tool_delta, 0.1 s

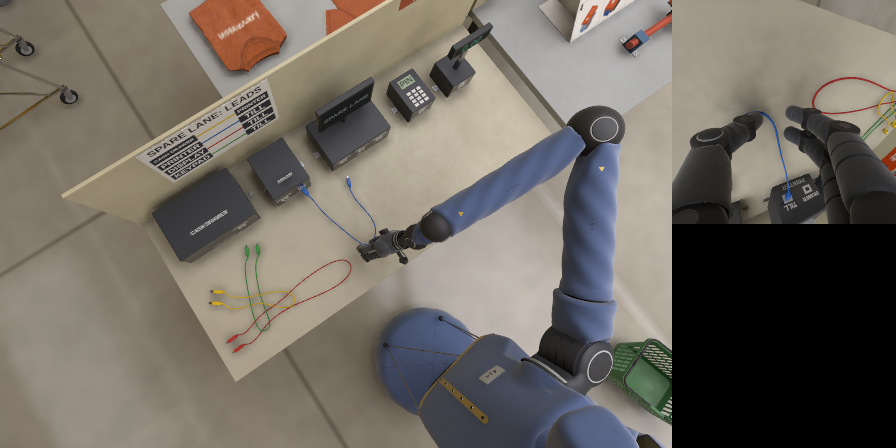R 119 1289 138, -48 88 -3, -70 -40 -59, 29, tips 0 -41 183, 15 11 179, -15 11 178. Base. Camera 1339, 1 99 17, 100 -1 0

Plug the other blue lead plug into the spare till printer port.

R490507486500500500499t500500500i500500500m500500500 B500500500
